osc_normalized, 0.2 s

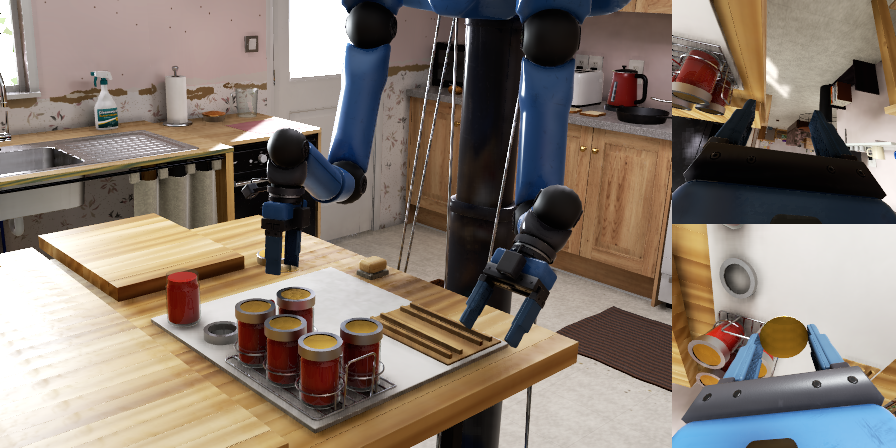R 534 -84 137, 13 5 -99, -96 -23 -14, 63. L 567 372 152, 67 -12 -73, 18 98 0, 76. Base. Camera 1599 868 669, -75 -58 -30, -62 79 1

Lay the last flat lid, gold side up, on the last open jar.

[0.199, -0.264, 0.054, -0.033, 0.004, 0.103, -0.30, 0.000, 0.000, 0.000, 0.000, 0.000, 0.000, -0.62, 0.000, 0.000, 0.000]
